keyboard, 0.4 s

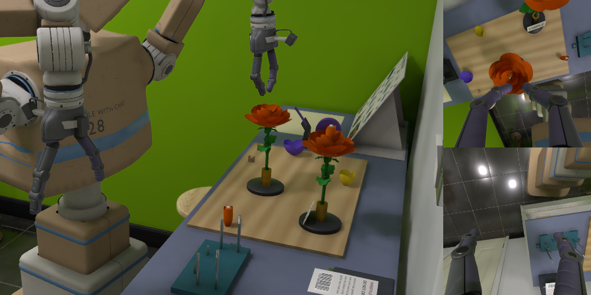R -238 416 849, 0 100 0, 50 0 87, 126, tips 0 -74 146, 0 74 147. L 123 361 1336, 11 99 1, -55 6 -83, 16, tips 0 17 146, 0 -16 147. Base. Camera 651, 1 36 93, 100 -4 0

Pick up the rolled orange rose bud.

L> a5 f2 s10 z11 thumb 0 8 0 index 0 -9 0
